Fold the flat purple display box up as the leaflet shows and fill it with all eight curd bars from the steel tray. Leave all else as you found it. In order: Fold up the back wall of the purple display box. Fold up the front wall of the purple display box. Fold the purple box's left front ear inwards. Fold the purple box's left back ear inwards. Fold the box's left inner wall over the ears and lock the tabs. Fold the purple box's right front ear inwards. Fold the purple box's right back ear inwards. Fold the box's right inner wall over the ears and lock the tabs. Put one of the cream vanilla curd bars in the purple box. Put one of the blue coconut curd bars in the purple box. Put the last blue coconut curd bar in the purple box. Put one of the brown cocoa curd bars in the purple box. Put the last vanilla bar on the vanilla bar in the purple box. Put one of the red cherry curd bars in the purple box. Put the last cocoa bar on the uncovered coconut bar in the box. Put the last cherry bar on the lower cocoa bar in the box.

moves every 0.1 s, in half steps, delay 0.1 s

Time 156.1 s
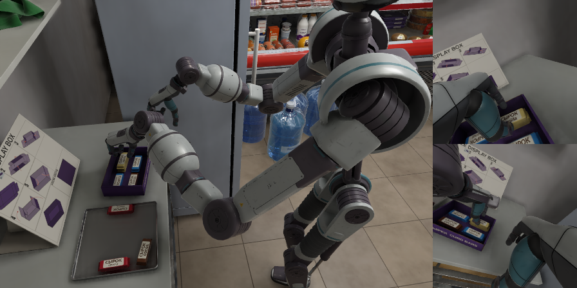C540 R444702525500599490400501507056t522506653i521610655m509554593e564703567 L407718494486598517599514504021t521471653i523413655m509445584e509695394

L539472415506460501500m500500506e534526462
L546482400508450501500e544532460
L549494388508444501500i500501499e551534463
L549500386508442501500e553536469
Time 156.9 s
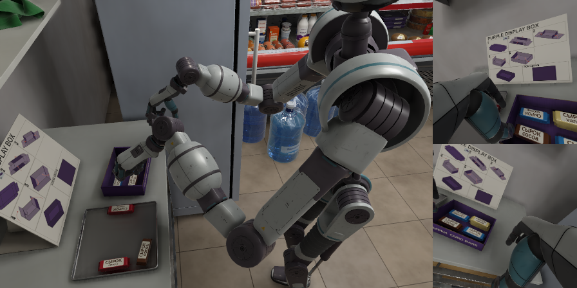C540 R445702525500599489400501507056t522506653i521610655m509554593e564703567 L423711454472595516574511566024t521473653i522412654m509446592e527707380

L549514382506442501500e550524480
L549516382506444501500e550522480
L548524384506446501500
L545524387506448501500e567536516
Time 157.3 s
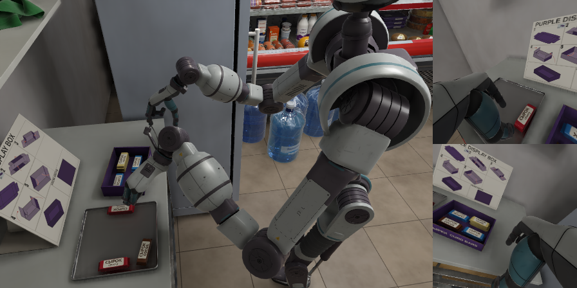C540 R445702525500599489400501507056t522506653i521610655m509554593e564703567 L433714429466594509542506591024t521473653i522412654m509445592e538712376

L542528394504454500500e581546555
L541532406503460499500e582546573
L537532416502464501500e564530548
L533530425502468501500
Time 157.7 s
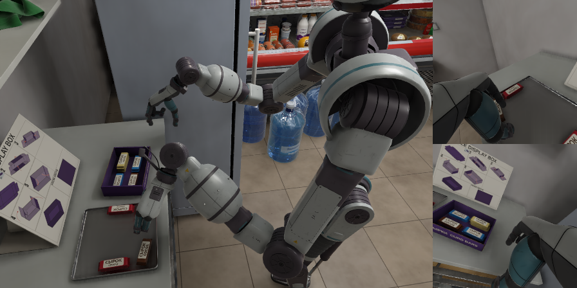C540 R444702524500599489400501507056t522506653i521610655m509554593e564703567 L442718407464593503511501599024t521473653i522412654m509445592e554720383

L520518450500478500500
hold
L499502497
hold
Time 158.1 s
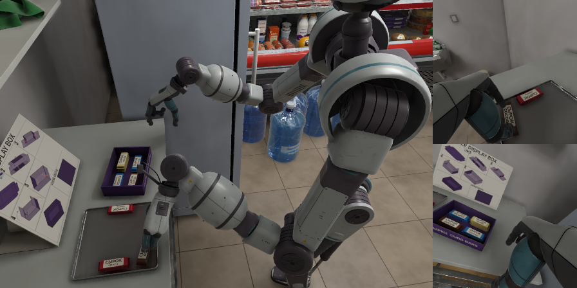C540 R444702524500599490400501507056t522506653i521610655m509554593e564703567 L446722396463593499496499600024t521473653i522412654m509445592e560722385

L496500500t500498500
L472498488501496494500
L448498475502492486500t500495500i500503500m500500498e439486539
L435496469502488481500t500499500i500502500m499500501e425482568
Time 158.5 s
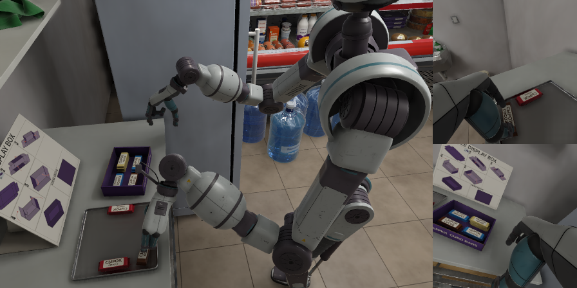C540 R445702525500599490400501507056t522506653i521610655m509554593e564703567 L444722395465593498495500600023t521472653i522412654m509445592e557722386

L433498473502488481500t500497500m499500500e425480577
L435496474502490481500t500502500m500500501e421472570
L439496476501490483500e427468558
L461496483t500502500e453476534
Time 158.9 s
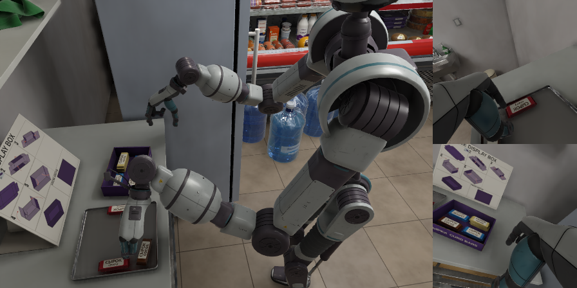C540 R444703525500599490400501507056t522506653i521610655m509554593e564703567 L431722389478598497487500599019t521469653i522413654m508446592e541717400

L485500494499498497500
hold
hold
hold
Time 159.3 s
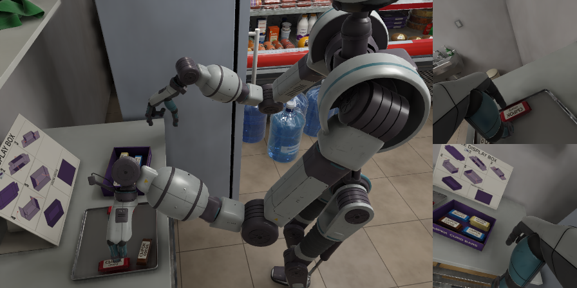C540 R444703524500599490400501507056t522506653i521610655m509554593e564703567 L426722387483598497484500599021t521471653i522413654m509446592e535714404

hold
L487510484
L479518469501498498500
L479526469
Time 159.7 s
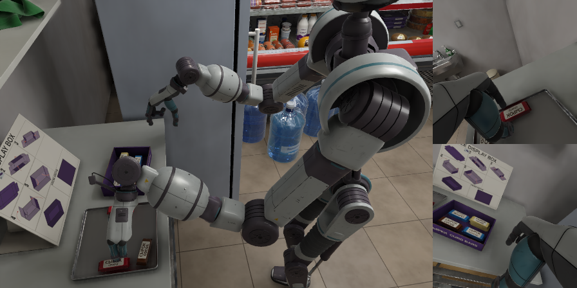C540 R444702525500599490400501507056t522506653i521610655m509554593e564703567 L425722386482598497484501599021t521471653i522413654m509446592e535714404

L485528480
L494528489
L499524497
L499514508
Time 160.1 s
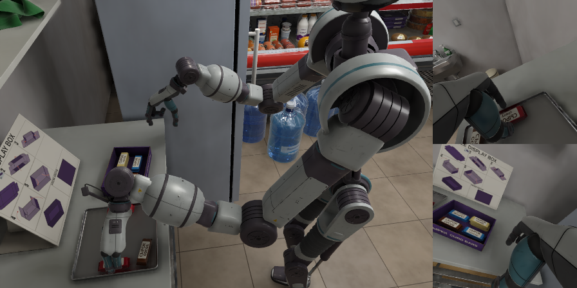C540 R444703525500599490400501507056t522506653i521610655m509554593e564703567 L422728381484599497483500599021t521471653i522413654m509446592e534713402

L497504516
L495500522
L496500524
L496500518
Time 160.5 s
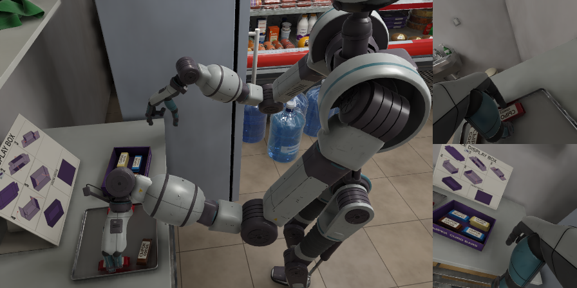C540 R444702525500599490400501507056t522506653i521610655m509554593e564703567 L421729384483599497483500599021t521471653i522413654m509446592e534713404

hold
hold
hold
hold
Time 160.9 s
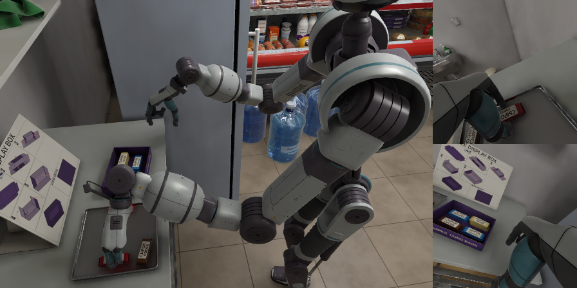C540 R444702525500599490400501507056t522506653i521610655m509554593e564703567 L421729386483599497483500599021t521471653i522413654m509446592e534713406

L502504496500502500500
L502508494
L502514494
L501514498
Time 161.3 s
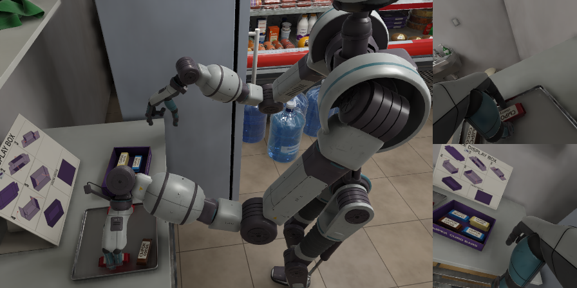C540 R444702525500599490400501507056t522506653i521610655m509554593e564703567 L421730386483599497484500599021t521471653i522413654m509446592e534714405

L500512500
hold
hold
hold
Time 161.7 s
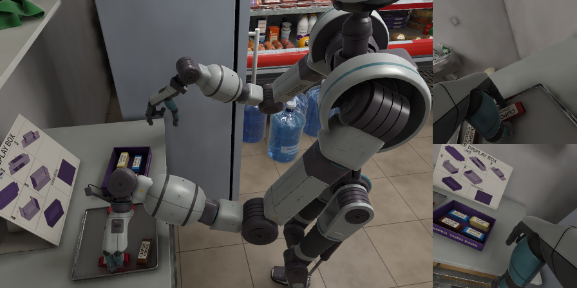C540 R445702525500599490400501507056t522506653i521610655m509554593e564703567 L421732385483599497484500599021t521471653i522413654m509446592e535714405

Lt500499500
Lt500495500i500503500
hold
Li500503500
L499504497t500495500i501503500
Lt500495500i501503501
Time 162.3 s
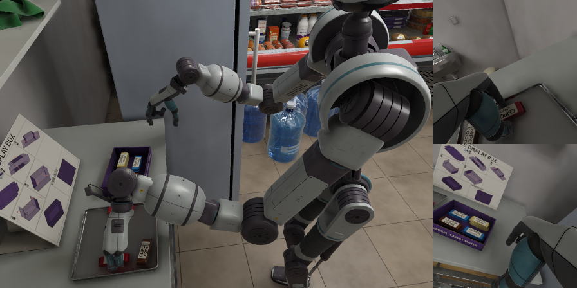C540 R445702525500599490400501507056t522506653i521610655m509554593e564703567 L421732386483599498484500599017t522468653i523416654m509446592e535714405

Li500503501
Lt500494500i500504500
Lt500497499i500503499
Lt500494498i501505498m500500497
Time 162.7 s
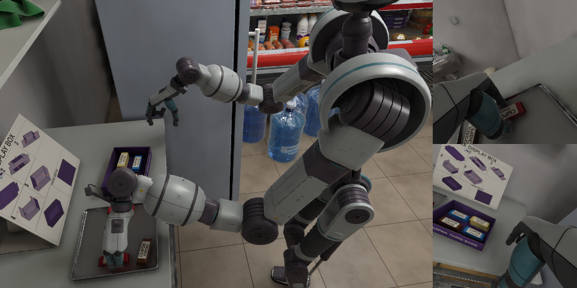C540 R445702525500599490400501507056t522506653i521610655m509554593e564703567 L421732386483599498484500599014t522466654i523418655m509446592e535714405

Lm500501496
Lt500492499i501505499
Lm500500496
Lt500493499m500500496
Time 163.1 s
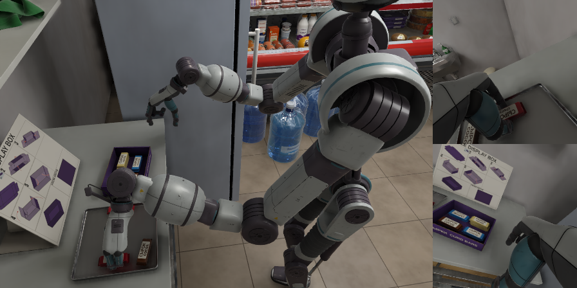C540 R445702525500599490400501507056t522506653i521610655m509554593e564703567 L421732386483599498484500599013t522466653i524419655m509446589e535714405

hold
L501502498i500506499m500500497
L500488500
L500470500500502500500e491496492
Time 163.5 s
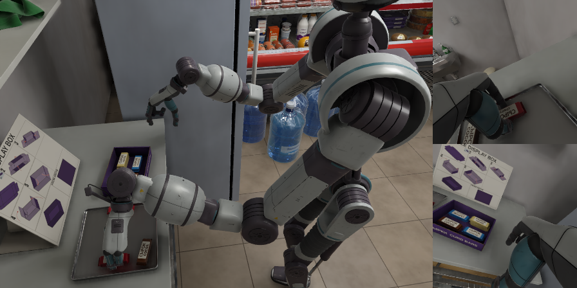C540 R445702525500599490400501507056t522506653i521610655m509554593e564703567 L421732386483599498484500599012t522465654i523419655m509446585e535714405

L498450506500504500500i501505499m500499499e487492490
L500444515500510500500t501495499m500499500
L499440537500520500500m500500501
L499442558501530498500
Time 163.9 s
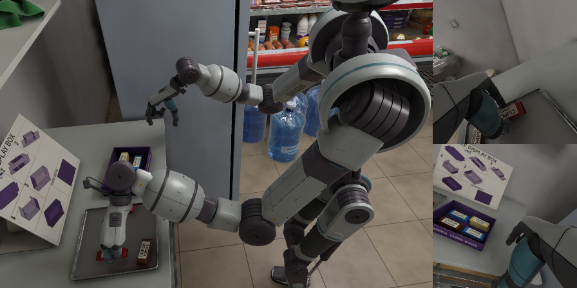C540 R444702524500599490400501507056t522506653i521610655m509554593e564703567 L421723387483598498487500599013t521465654i523419655m509445583e533713404

L497452586501540498500
L496468609503550499500e509504510
L498482626503558499500e513508510
L497488632503560499500m500500501e511506514
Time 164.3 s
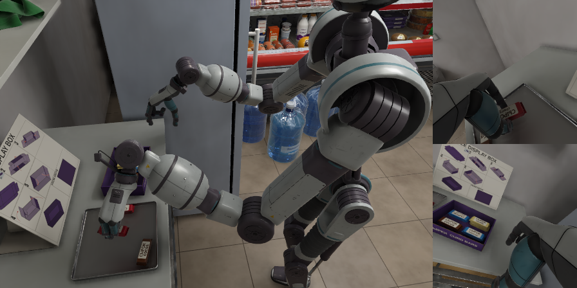C540 R444702525500599490400501507056t522506653i521610655m509554593e564703567 L421713404484599503515499599013t521465654i523419655m509446584e533713406

L496494635503560499500t501494499e509504519
L494496635503560499500i501506499m500500499e505502519
L496498634504560500500e501500518
L496500634504560500500e496498518
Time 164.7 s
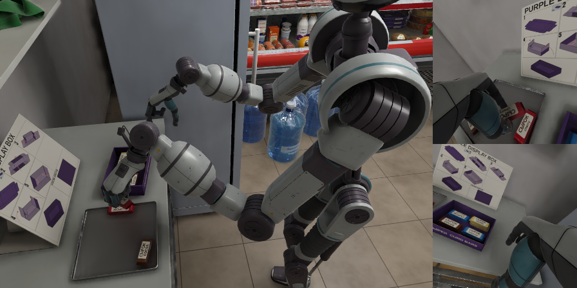C540 R444702525500599490400501507056t522506653i521610655m509554593e564703567 L420711432488599510555499584012t522465654i523419655m509446585e534713409

L493500637504562500500e478488490
L493502637504560500500e450472450
L493502632505558498500e427454422
L493504626505558498500e416440422
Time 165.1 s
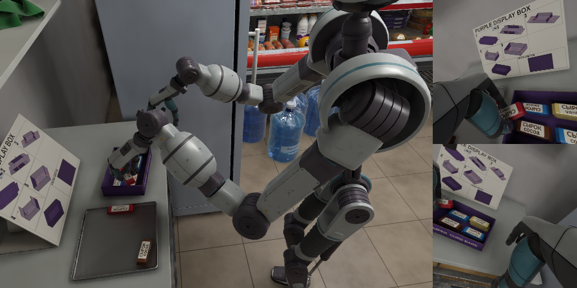C540 R445702525500599490400501507056t522506653i521610655m509554593e564703567 L420711460494599514585498553012t522465654i524419655m509446584e529711407

L494508613505552498500e427442447
L495514602505546498500e440448467
L496520590506540496500e460464491
L496524575505534498500e477482507
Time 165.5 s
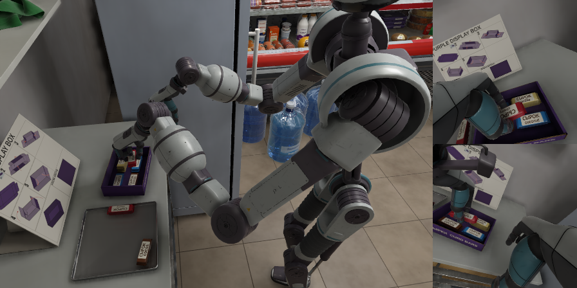C540 R444702524500599490400501507056t522506653i521610655m509554593e564703567 L420713485501599516598496518012t522465654i524419655m509446584e514699396

L498518545505522498500
L497506516504508500500
hold
Lt501495499i500505499
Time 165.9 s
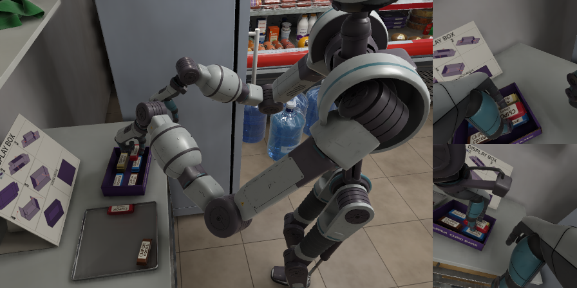C540 R444702525500599490400501507056t522506653i521610655m509554593e564703567 L420717495505598517600495502012t522465654i524419655m509446584e510696398

Lm500500501
hold
L500512500t500495499
L500534500
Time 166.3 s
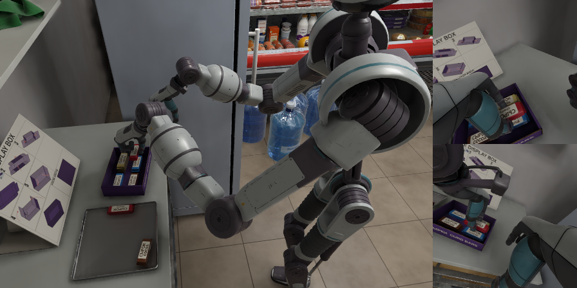C540 R444702525500599490400501507056t522506653i521610655m509554593e564703567 L420716495505598518600495502012t522465654i523419655m509446584e511696398

L500546500
L500538500
L500528500
L501526498
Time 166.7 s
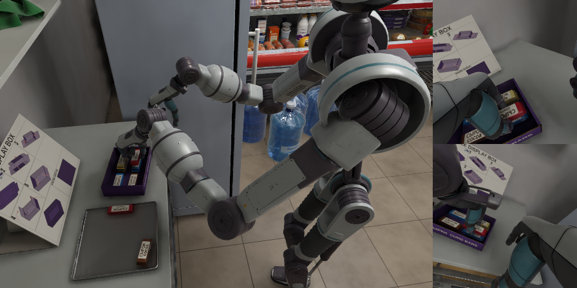C540 R444702525500599490400501507056t522506653i521610655m509554593e564703567 L419724495505598518600494502012t521465654i523419655m509446584e513698398

L501520498
L500508500
hold
hold
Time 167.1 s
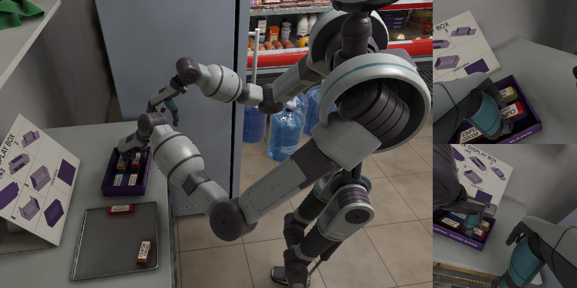C540 R445702525500599490400501507056t522506653i521610655m509554593e564703567 L420727495505598518600495502012t521465654i523419655m509446584e514700397

hold
Lt500498499i500503499
L500502500t501500500i500501500
Lt500501500i500499500
L499498502
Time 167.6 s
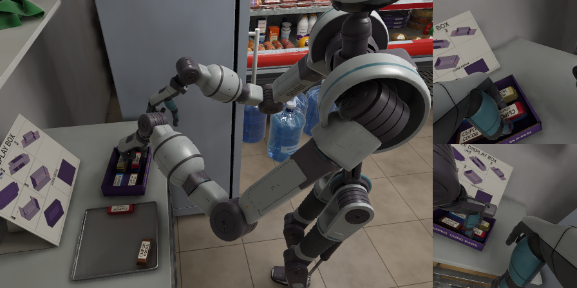C540 R445702525500599490400501507056t522506653i521610655m509554593e564703567 L420728495505598518600495502013t521466654i523419655m509446584e514700397

L499482502t500501500i500499500
L498464499t500501500i500498500
L498448495t500505500i499495500
L501446487m500500503e484482487
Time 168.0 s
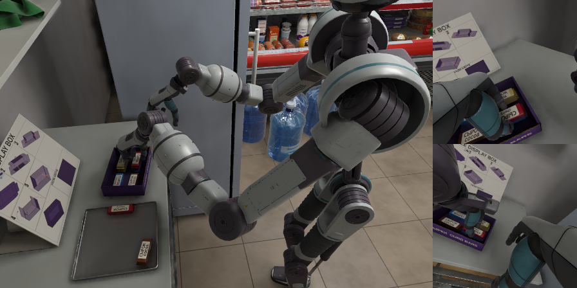C540 R444702525500599490400501507056t522506653i521610655m509554593e564703567 L419724495505598518600495502015t521467654i523417655m509446584e513699398

L506452461500502500500t500503500m500502504
L512458431499502502500i500499499m500502505
L520472404m500501504
L523482386500504500500
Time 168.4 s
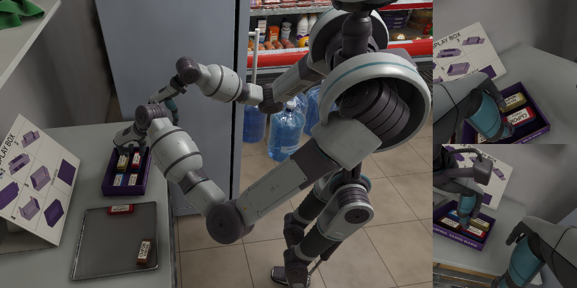C540 R444702525500599489400501507056t522506653i521610655m509554593e564703567 L421714488504598517600496501021t521471654i522413655m509447588e512697391

L526492376500504500500m499499502
L527498372500504500500e545498382
L528502370499504502500i500501500m500499502
L529504369499504502500m500499502
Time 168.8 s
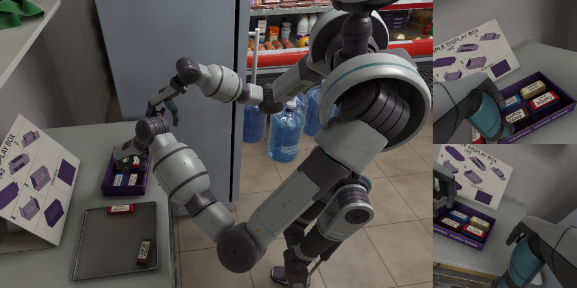C540 R444702525500599489400501507056t522506653i521610655m509554593e564703567 L426712463503598518600497499021t521471654i522412654m508447591e520698370

L528506370500504500500
L528508370500504500500
L528510370
L528514370500504500500e571462391
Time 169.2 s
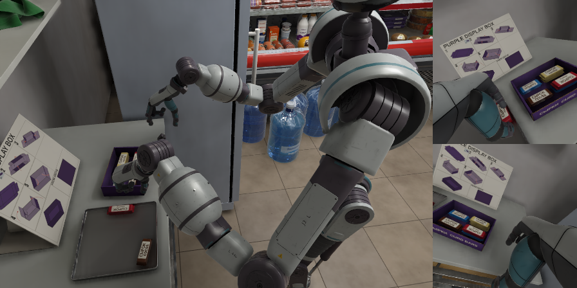C540 R444702525500599489400501507056t522506653i521610655m509554593e564703567 L431713436502598517600498496021t521471654i522413654m508446593e533695346

L527516372499504502500e572454394
L526518376
L525524387500502500500
L521524396
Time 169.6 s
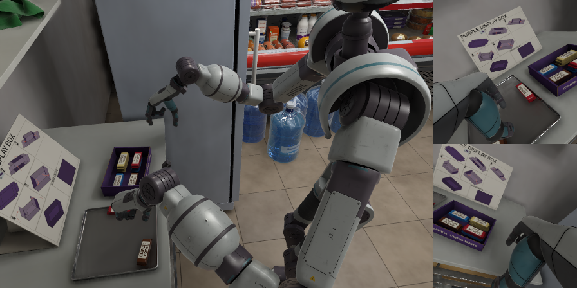C540 R444702524500599489400501507056t522506653i521610655m509554593e564703567 L437716409501599517600500494021t521471654i522413654m508446593e548687324

L519524406500502500500
L519524417500502500500
L512514448
hold
